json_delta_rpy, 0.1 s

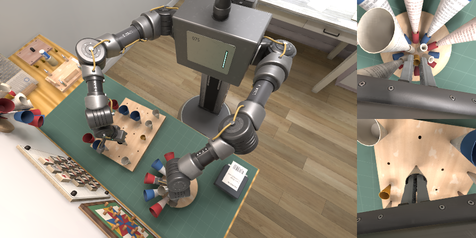R 627 -241 105, -1 0 -100, 36 -93 0, 5. L 675 125 82, 0 -10 -99, -100 -1 0, 14. Base. Camera 665 190 925, -32 -25 -91, -49 87 -7

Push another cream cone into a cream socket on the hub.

{"right": {"position": {"x": -0.4, "y": 2.6, "z": 16.3}, "rotation": {"roll": 0.4, "pitch": -0.2, "yaw": -1.0}, "grip": 0.07}, "left": {"grip": 0.09}}
